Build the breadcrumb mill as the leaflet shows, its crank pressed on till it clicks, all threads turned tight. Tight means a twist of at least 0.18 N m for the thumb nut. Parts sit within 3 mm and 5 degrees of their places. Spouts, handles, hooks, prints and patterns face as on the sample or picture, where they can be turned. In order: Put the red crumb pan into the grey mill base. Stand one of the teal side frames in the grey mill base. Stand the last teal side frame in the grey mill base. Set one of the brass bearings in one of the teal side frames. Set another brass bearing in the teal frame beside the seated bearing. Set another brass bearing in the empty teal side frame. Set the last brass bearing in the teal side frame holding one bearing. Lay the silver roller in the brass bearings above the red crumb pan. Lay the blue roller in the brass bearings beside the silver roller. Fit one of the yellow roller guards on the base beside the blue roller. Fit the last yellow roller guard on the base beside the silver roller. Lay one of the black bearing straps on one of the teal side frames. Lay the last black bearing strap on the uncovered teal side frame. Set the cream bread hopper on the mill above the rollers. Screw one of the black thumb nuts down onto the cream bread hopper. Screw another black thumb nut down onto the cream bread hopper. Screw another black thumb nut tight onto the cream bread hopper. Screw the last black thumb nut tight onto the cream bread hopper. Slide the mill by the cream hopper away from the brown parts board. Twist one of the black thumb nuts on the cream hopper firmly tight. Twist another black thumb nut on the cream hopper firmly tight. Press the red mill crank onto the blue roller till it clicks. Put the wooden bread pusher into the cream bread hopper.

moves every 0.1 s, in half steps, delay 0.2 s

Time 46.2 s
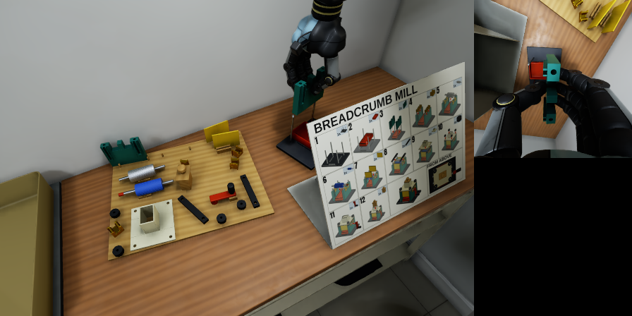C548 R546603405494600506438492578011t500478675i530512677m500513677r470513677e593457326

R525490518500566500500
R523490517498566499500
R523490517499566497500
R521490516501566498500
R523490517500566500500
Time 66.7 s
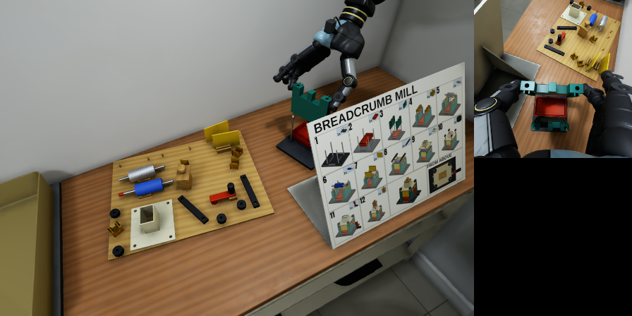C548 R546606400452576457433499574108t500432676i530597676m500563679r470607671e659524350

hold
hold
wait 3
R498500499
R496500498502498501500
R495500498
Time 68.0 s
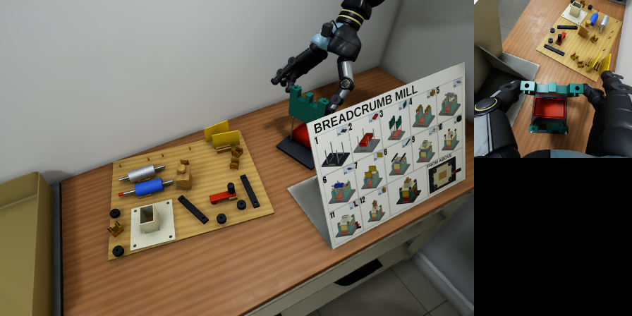C548 R545607400453577457432499573108t500432676i530597676m500563679r470607671e657525351

R500510500
R500510500e504512500
R501510498
R501510498
R500508500
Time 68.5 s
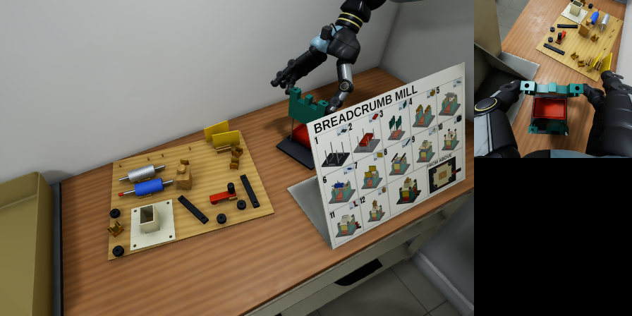C548 R545609400452577457432499573108t500432676i530597676m500563679r470607671e658526351

R500508500
R500508500
R500504500
hold
hold
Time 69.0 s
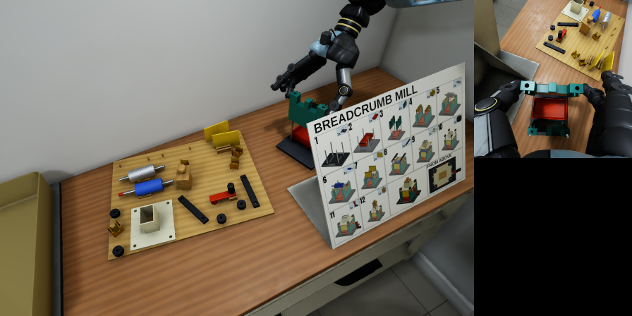C548 R545612400453577457432499573108t500432676i530597676m500563679r470607671e658528352

R500508500
R500522500
R500544500
R502560501e500538509
R502570501e503546508
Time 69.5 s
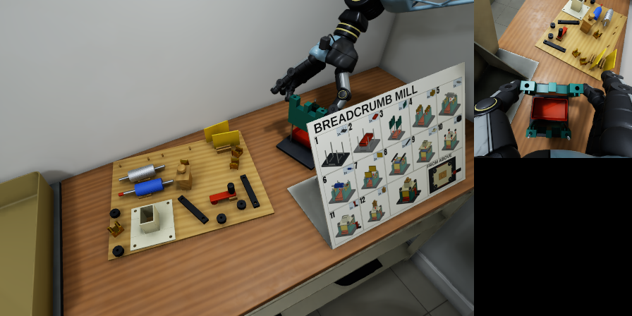C548 R545616400453577457432499573108t500432676i530597676m500563679r470607671e657529352

R500570500e498544510
R498560499
R501544498
R502526501
R500516500503502499500
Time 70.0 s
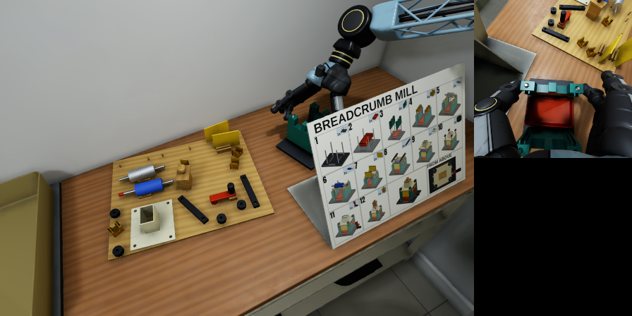C548 R545635400452577457432499573108t500432676i530597676m500563679r470607671e656541355

hold
hold
hold
hold
R500500500t500516500m500476499
Rt500500499m500500501r500501500
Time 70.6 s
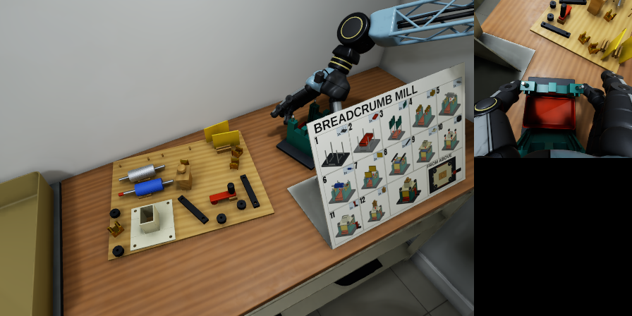C548 R545637400452577458433499574108t500432676i530597676m500563679r470607671e656541355

Rt500499500m500501500
hold
Rt500499501m500499500r500501500
Rm500499500r500498501
Rt500495500i500502499m500504500r500501500
Rt500490500i500514492m500511500r500507495
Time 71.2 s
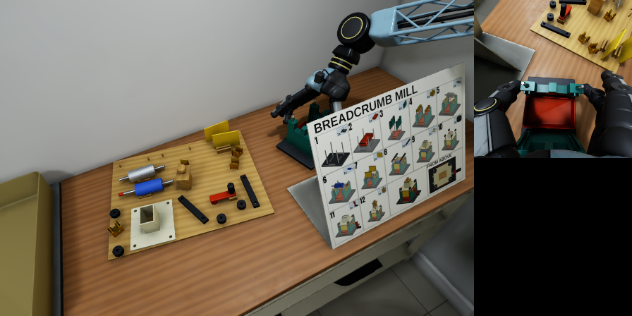C548 R545637400452577458432498574113t500429676i530597676m500566679r470608670e657541355

Ri500516491m500511500r500512492
Rt500495500i500515491m500507500r500517487
Ri500509493
Rt500502500i500506495m500500499r500510492
Rt500502500i500508493
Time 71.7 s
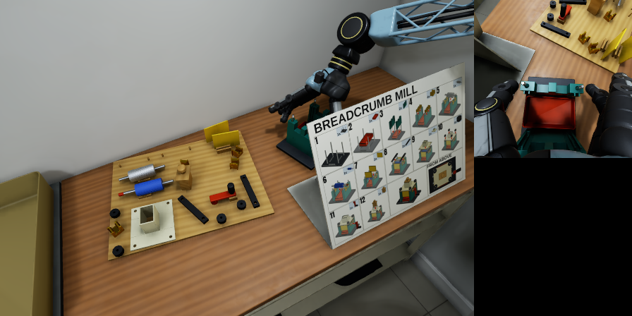C548 R545637400452577458432499574133t500420676i530614666m500576679r470619662e656541355

Ri500509493
R500494500r500501499
R501484498r500502498
R501470498
R500452500e505478493
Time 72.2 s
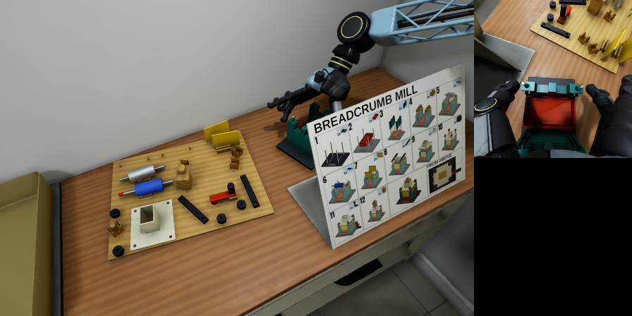C548 R545636400452577458433499574130t500422676i530624658m500576678r470623659e656541355

R498444499r500503497
R498450499
R500464500
R500478500
R500488500
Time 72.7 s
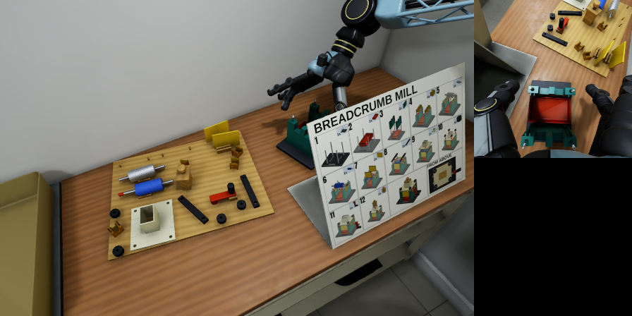C548 R545623400453577458433498574130t500422676i530624657m500576678r470622659e657533353

hold
hold
hold
R494492499500498500500t500503500m500496500r500503498
R484486497503494497500t500506500m500492500
R460490491510488491500t500510500m500489501e462474516
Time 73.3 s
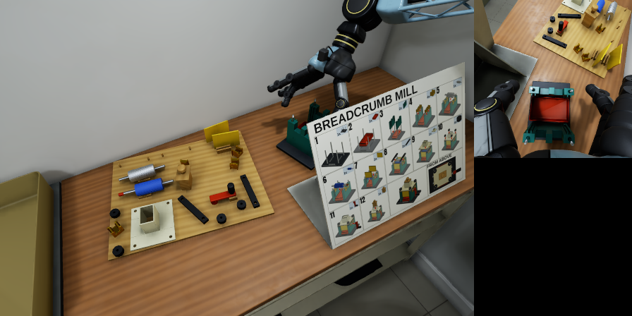C548 R545622400453577458432499574130t500422676i530624657m500576678r470622659e657532353

R437502483517480486500t500510500m500489501e436462526
R412516476524472480500t500508500m500488500e405454537
R394526473530466476500t500506500m500489500e379450541
R384534471536464479500t500506500m500489500e367452538
R387536470537462481500t500507500m500490500e373468531
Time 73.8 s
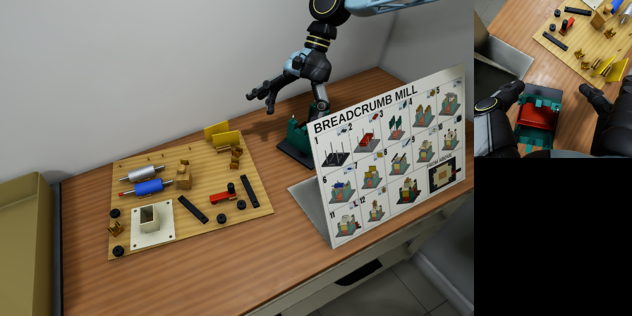C548 R530623396469588463420498560104t500433676i530624657m500560678r470624657e644525359

R389538469538462484500t500508500m500489500e376474524
R391542469539464486500t500509500m500488500e373474516
R403544472534468491500t500509500m500488500e382476509
R423546477528474495500t500509500m500488500e404488506
R452546485521484498500t500508500m500488500e435500504
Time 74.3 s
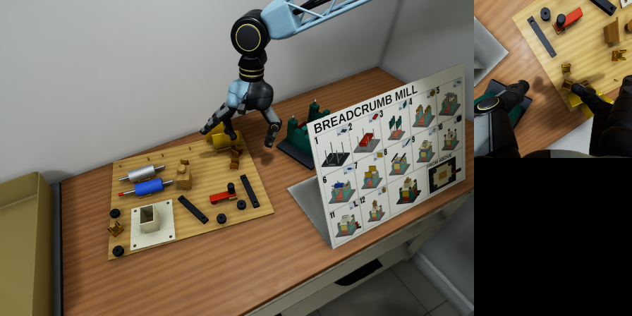C548 R498635388494599490403497526075t500444676i530624657m500543678r470625657e602516367

R475542491513492499500t500509500m500494500e463510504
R491530496506496501500t500511500m500494500
R498520499t500512500m500496500
R502510501t500512500
Rt500512500
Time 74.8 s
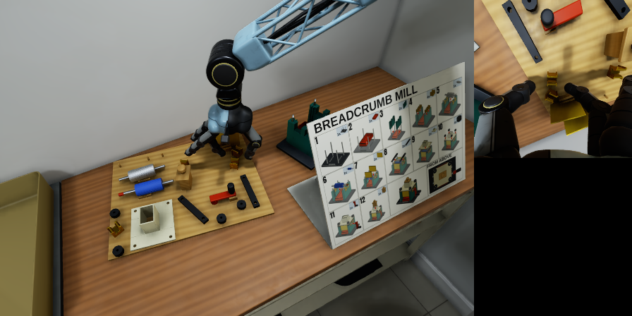C548 R491644386496600500402496517051t500457676i530624657m500531678r470625657e592518368

Rt500505499i500499501m500492498r500499501
Ri500500499m500499500r500501500
Rt500503500m500501500
R500500500t500503500i500501499
Rr500499501
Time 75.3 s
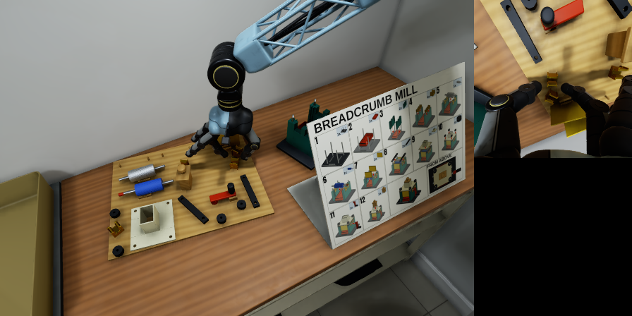C548 R491645386496600500402496517037t500466676i530623658m500526678r470625656e592518368

hold
hold
R500506500
R497516501
R497528501
R498534499500498500500
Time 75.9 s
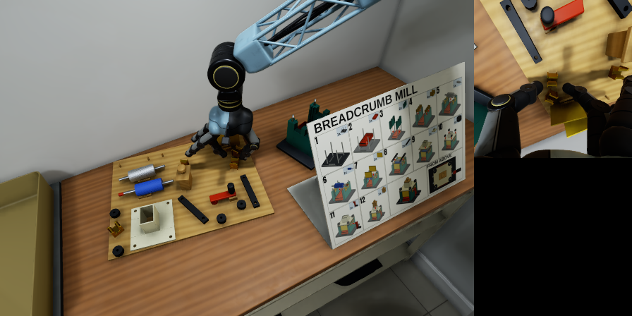C548 R491645386496600500402496517037t500469676i530625657m500529678r470624657e592518368

R500530500
R500520500
R500510500e498512504
hold
hold
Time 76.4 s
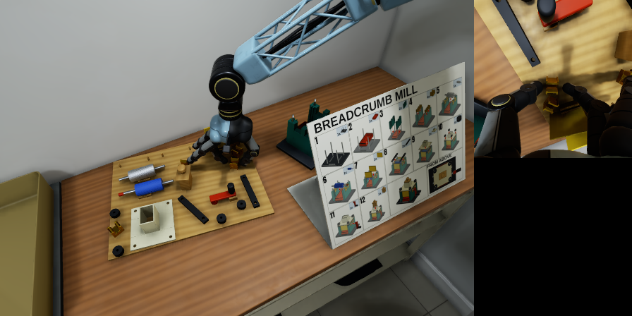C548 R490653386496600500401496516037t500469676i530625657m500529678r470624657e590522370

hold
Rm500499500
Rt500504500m500496500
R500500500t500505500m500495500
Rt500505500m500495500
Rt500505500m500495500
Rt500505500m500495500
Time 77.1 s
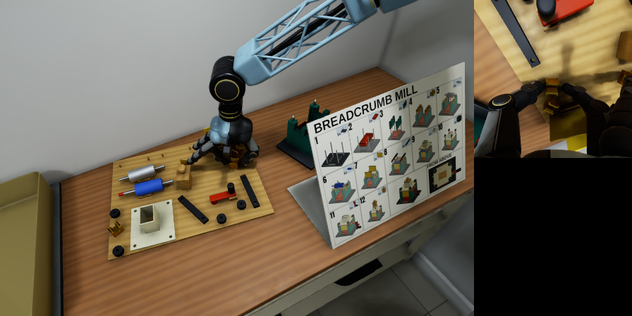C548 R490653386496600500401496516032t500471676i530625657m500526678r470624657e590523370

Rt500505500m500495500
Rt500505500m500495500
Rt500505500m500495500
Rt500505500m500495500
Rt500501499m500498499
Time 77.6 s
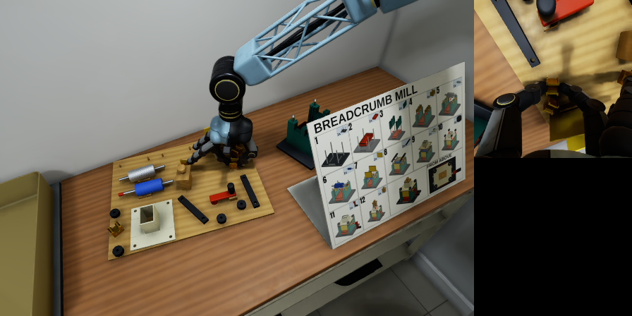C548 R490653386496600500401496516018t500478676i530625657m500519678r470624657e590523370

Rt500508497i500496504m500487495r500498502
Rt500514494i500493506m500477489r500494505
Rt500518492i500493506m500472486r500490508
Ri500492506m500474487
R500500500t500518492i500492506m500474487r500492506
Ri500492506r500492505
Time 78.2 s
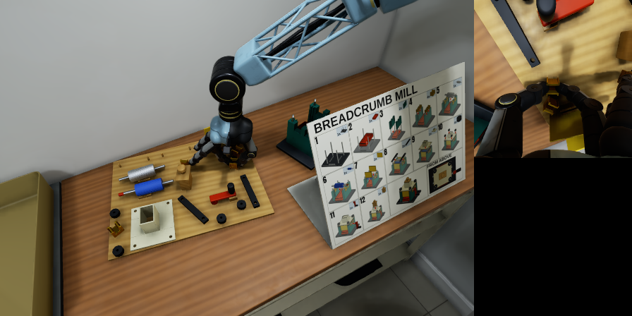C548 R490653386496600500401496516011t500481675i530619662m500515677r470619662e590523370

Ri500492505r500492505
Ri500492505r500492505
Rt500517493i500492505r500492505
Ri500492505r500492505
Ri500493504r500493504
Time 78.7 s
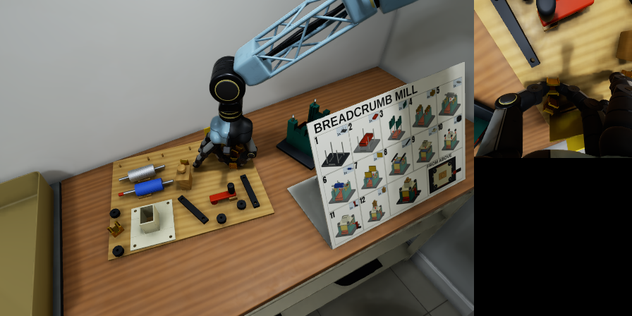C548 R490653386496600500401496516010t500482675i530608670m500515677r470607670e590523370

R500494500
R500482500
R508464501503496499500
R520446504503490499500e526466490
R545434513504478500500e555458485
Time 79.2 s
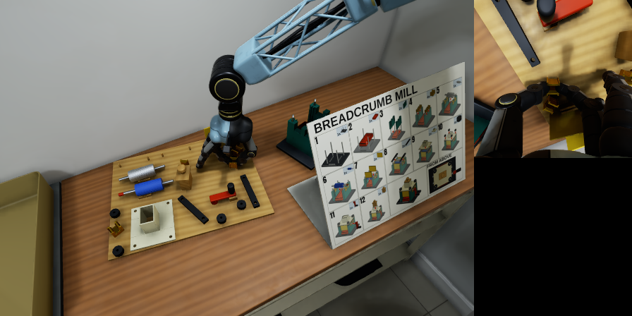C548 R491651386496600500401496516010t500482675i530599675m500515677r470598675e591520369

R574428522509466500500e580448478
R593428526511456500500i500498500r500499500e598446471
R603430530511450500500e609452465
R606434532511448500500e616460459
R604436531512448503500i500497501r500497501e619468454
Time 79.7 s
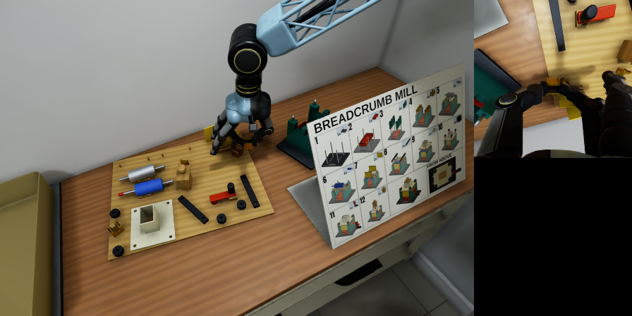C548 R505635391495600506401495491010t500482675i530598675m500515677r470598675e607509364

R601444529511450505500e618480451
R596458529509454504500e611494453
R580482527507462503500e590510463
R561510520505470504500
R538530512504480502500
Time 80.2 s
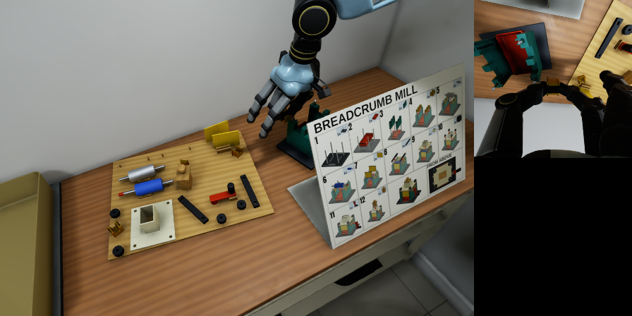C548 R532619399487598512416496446010t500482675i530595676m500515677r470595676e639502352

R517538505502492501500
R504532500500498500500
R500522500
R500512500
hold
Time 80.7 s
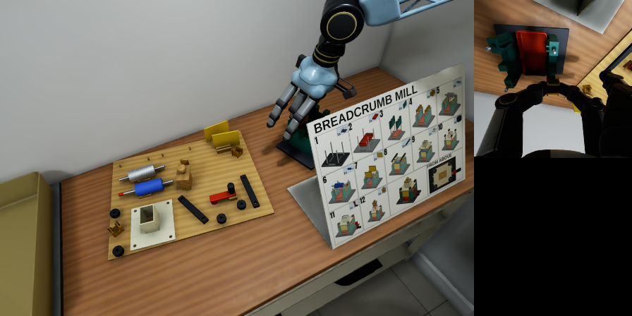C548 R542625402483598512426495433010t500482675i530594676m500515677r470595676e649508350

hold
hold
hold
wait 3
R500500500498498504500
R502502501496496505500
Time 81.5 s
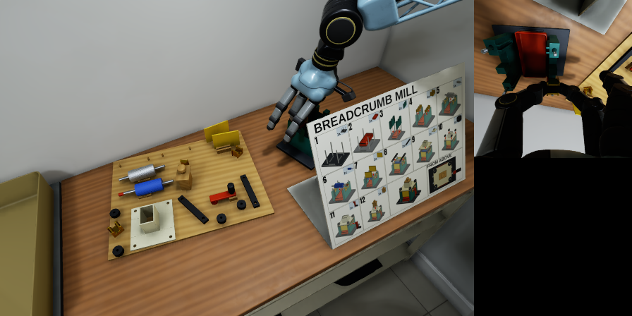C548 R542627402483598512426495433010t500482675i530594676m500515677r470595676e648509350

R502504501496496505500e519526502
R500504500496496505500
R500506500
R502506501
R501506498
